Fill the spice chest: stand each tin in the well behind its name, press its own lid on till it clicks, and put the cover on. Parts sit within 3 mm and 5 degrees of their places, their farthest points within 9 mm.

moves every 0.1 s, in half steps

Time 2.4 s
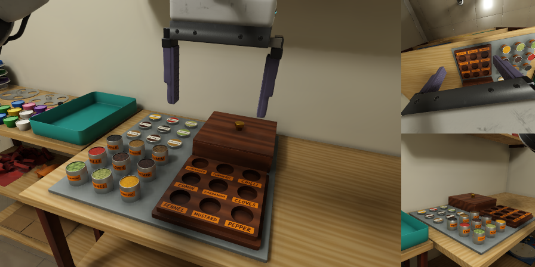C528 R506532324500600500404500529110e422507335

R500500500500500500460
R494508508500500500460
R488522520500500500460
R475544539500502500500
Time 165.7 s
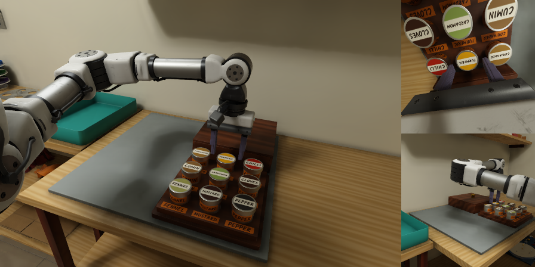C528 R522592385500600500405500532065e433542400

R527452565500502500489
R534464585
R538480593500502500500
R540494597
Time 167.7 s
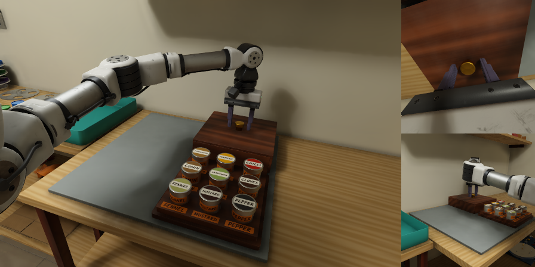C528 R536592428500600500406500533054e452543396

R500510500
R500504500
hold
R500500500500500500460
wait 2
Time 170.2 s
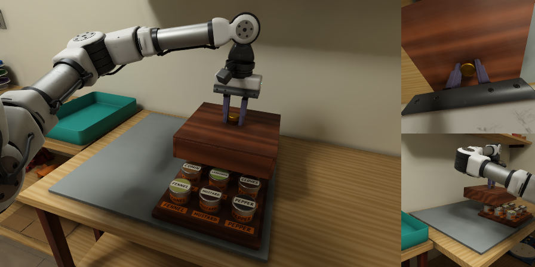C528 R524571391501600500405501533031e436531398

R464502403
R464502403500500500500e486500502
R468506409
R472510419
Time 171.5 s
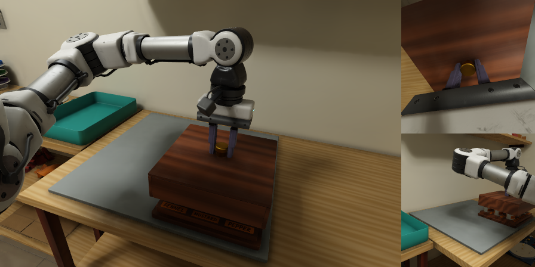C528 R515578364501600500405501533031e432532398

R500526500
R500528500
R500526500
R498518500
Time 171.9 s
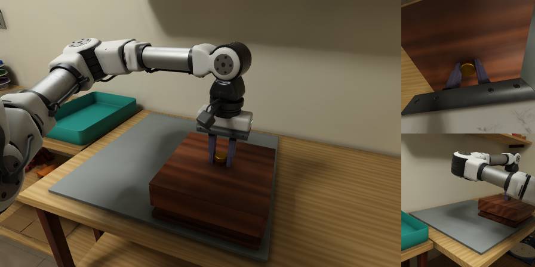C528 R515584364501600500406501533031e432535399

R498510500
hold
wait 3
R500498500
R500500500
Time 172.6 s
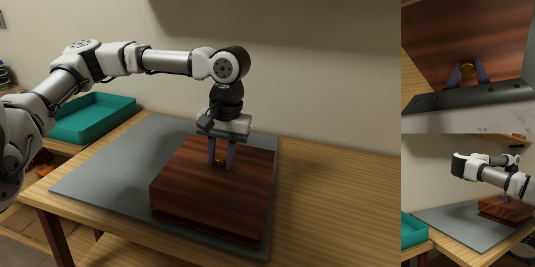C528 R515586364501600500405501533031e432536399

R500502500
R500504500
R500506500
R500508498
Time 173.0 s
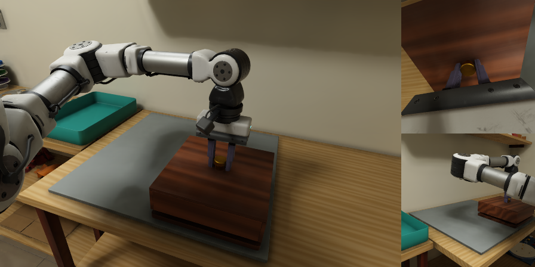C528 R515587364501600500406501533031e432536400

R500510498
R500510500
R498508500
R498506500
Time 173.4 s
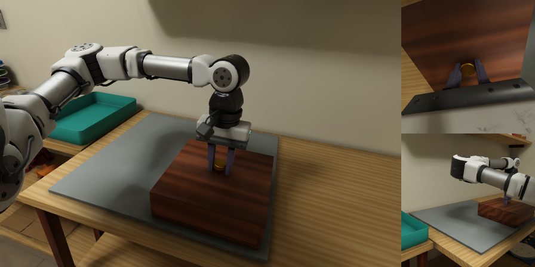C528 R515590364501600500406501533031e432538400

hold
hold
R500498500
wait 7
R500500500500500500523
hold
hold
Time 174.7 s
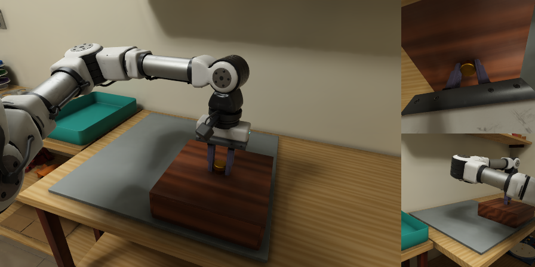C528 R515590364501600500406501533032e432538400

hold
hold
hold
hold
R500488500
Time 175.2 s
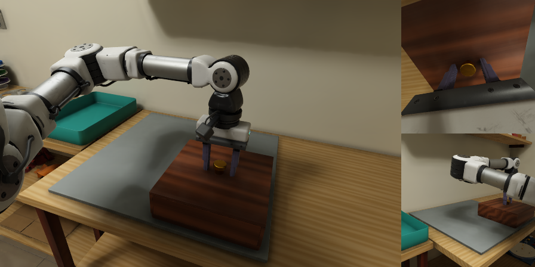C528 R515590364501600500406501533054e432538400

R500474500
R498448498
R498422494
R494410484
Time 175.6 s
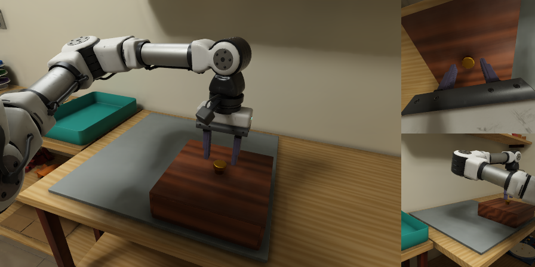C528 R515579364501600500405501533054e432532399

R489412472500500502500
R483428458
R479450446
R481472450
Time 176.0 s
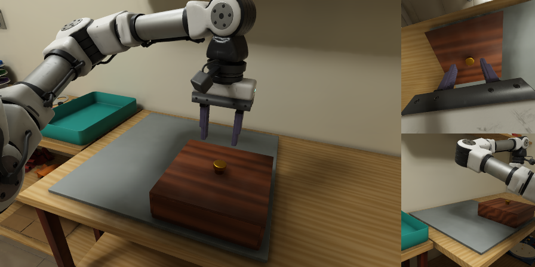C528 R512563355500600500405500533054e433524396

R487490466
R494498484500500500500
R498500494
hold
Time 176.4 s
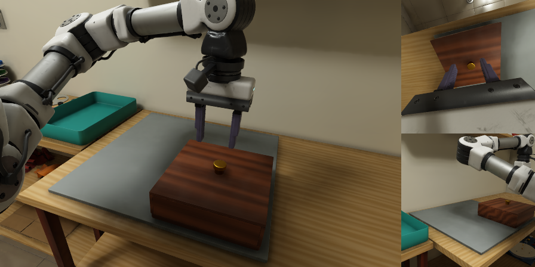C528 R510562350500600500405500533054e434522395

hold
hold
hold
hold
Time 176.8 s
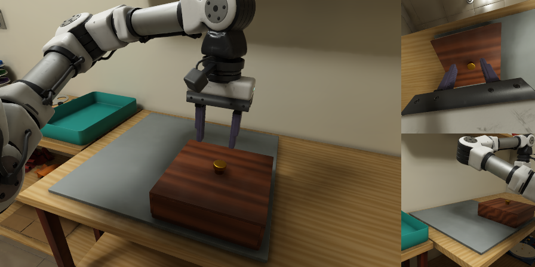C528 R510562350500600500405500533054e434522395

hold
hold
hold
hold
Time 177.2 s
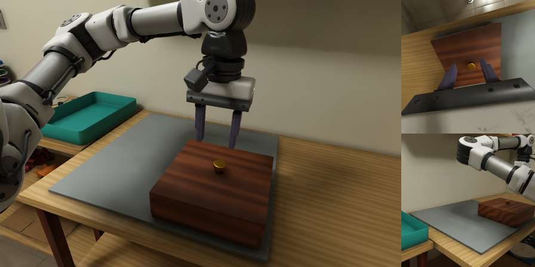C528 R510562350500600500405500533054e434522395

done
